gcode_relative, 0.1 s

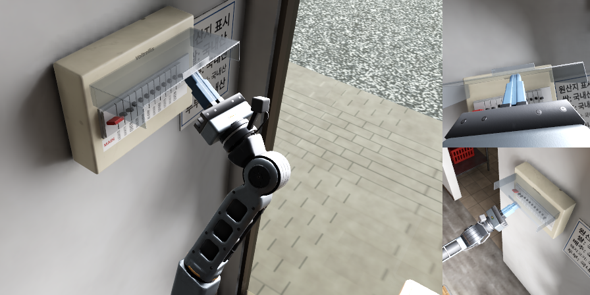R 865 -251 1656, 89 -18 42, -20 -98 1, 0. Camera 428 329 2133, 40 -63 -66, -82 -57 6

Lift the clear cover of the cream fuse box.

G91 G1 X1.3 Y7.9 Z-5.4 A0.0 B0.2 C0.0 S0.0
